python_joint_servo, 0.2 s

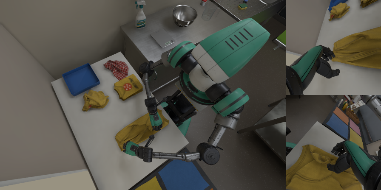R joints 41 30 -53 116 62 -76 -19, 363 31 912, -1 0 -100, 12 99 0, 44, tips 15 17 124, 21 76 125, 4 76 126, -12 77 121, -28 79 109. L joints 68 31 -67 72 80 -57 -28, 598 78 899, 3 3 -100, -50 86 1, 47, tips 15 -16 124, 21 -78 125, 4 -78 125, -12 -78 121, -27 -81 109. Torso joints 291. Base. Camera 629 162 1916, -28 -34 -90, -83 55 5
right.servo_j([0.724, 0.518, -0.924, 2.025, 1.088, -1.318, -0.328])
right.gripper.move(0.044)
right.move_thumb(0.015, 0.017, 0.124)
right.move_index(0.021, 0.076, 0.125)
right.move_middle(0.004, 0.076, 0.126)
right.move_ring(-0.012, 0.077, 0.121)
right.move_little(-0.028, 0.079, 0.109)
left.servo_j([1.179, 0.532, -1.165, 1.262, 1.391, -0.995, -0.483])
left.gripper.move(0.047)
left.move_thumb(0.015, -0.016, 0.124)
left.move_index(0.021, -0.078, 0.125)
left.move_middle(0.004, -0.078, 0.125)
left.move_ring(-0.012, -0.078, 0.121)
left.move_little(-0.027, -0.081, 0.109)
torso.move(0.291)
base.move(0.000, 0.000, 0.000)

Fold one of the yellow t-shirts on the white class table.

right.move_thumb(0.015, 0.017, 0.125)
right.move_index(0.022, 0.077, 0.126)
right.move_ring(-0.012, 0.077, 0.122)
right.move_little(-0.027, 0.078, 0.109)
left.servo_j([1.175, 0.540, -1.162, 1.274, 1.400, -0.999, -0.492])
left.gripper.move(0.044)
left.move_thumb(0.015, -0.019, 0.124)
left.move_index(0.021, -0.075, 0.125)
left.move_middle(0.004, -0.075, 0.125)
left.move_ring(-0.012, -0.076, 0.121)
left.move_little(-0.027, -0.078, 0.109)
